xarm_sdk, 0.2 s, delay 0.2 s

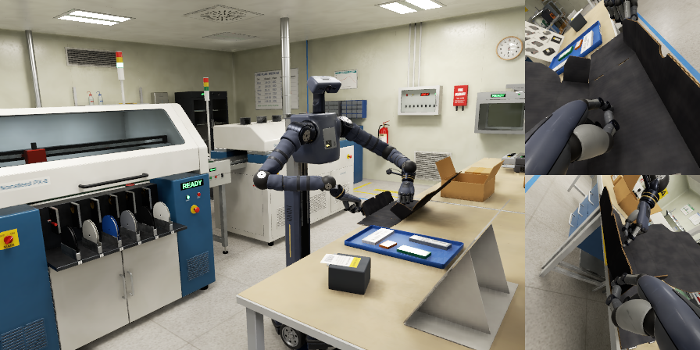R 391 -224 866, 25 1 -97, 45 88 13, 0, tips 33 78 94, 29 110 121, 5 40 64, -10 37 58, -22 37 54. L 503 83 862, -1 2 -100, -24 97 2, 0, tips 33 -78 94, 29 -110 121, 5 -40 64, -10 -37 59, -22 -37 55. Base. Camera 1244 -1837 1428, -65 73 -19, 75 66 -3
right.set_servo_cartesian([390.8, -224.0, 866.2, 172.4, 12.2, 151.2])
right.set_gripper_position(0)
right.move_thumb(32.5, 78.4, 93.9)
right.move_index(28.7, 110.2, 121.0)
right.move_middle(5.3, 40.3, 64.3)
right.move_ring(-10.0, 37.3, 58.5)
right.move_little(-22.2, 37.1, 54.3)
left.set_servo_cartesian([502.9, 83.3, 861.6, 179.0, -0.1, -166.0])
left.set_gripper_position(0)
left.move_thumb(32.8, -78.0, 94.4)
left.move_index(28.7, -109.9, 120.8)
left.move_middle(5.2, -40.2, 64.0)
left.move_ring(-9.8, -37.4, 58.7)
left.move_little(-21.9, -37.2, 55.0)
base.move(0.0, 0.0, 0.0)

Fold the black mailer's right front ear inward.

right.set_servo_cartesian([455.7, -183.1, 886.5, 176.6, -0.1, 170.5])
right.move_thumb(32.6, 78.1, 94.0)
right.move_index(28.6, 110.3, 120.9)
right.move_middle(5.2, 39.9, 64.3)
right.move_ring(-10.0, 37.3, 58.4)
right.move_little(-22.0, 37.1, 54.3)
left.set_servo_cartesian([502.6, 85.5, 853.7, 176.9, -0.1, -165.8])
left.move_thumb(32.5, -78.1, 95.1)
left.move_index(26.8, -104.0, 123.1)
left.move_middle(5.2, -40.3, 63.9)
left.move_ring(-9.8, -37.5, 58.6)
left.move_little(-21.7, -37.2, 54.9)
base.move(-0.2, 0.0, 0.0)
